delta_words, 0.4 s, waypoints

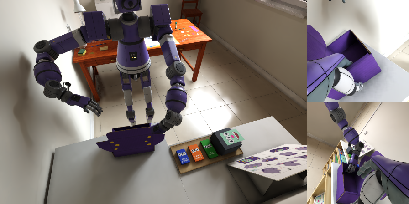R -338 640 505, 33 94 -8, 92 -34 -22, 77, tips 15 1 124, 21 93 125, 4 93 125, -13 94 122. L -5 820 445, 1 100 1, 99 -1 15, 12, tips 17 -47 122, 21 -73 125, 4 -74 124, -13 -73 121. Base. Camera 1644, -1 75 67, 100 1 0

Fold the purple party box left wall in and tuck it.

R right 0 close 1t500501500i500499500m500500500r500500500 L right 0 open 34t498526502i500492500m500493501r500494500 B500500500
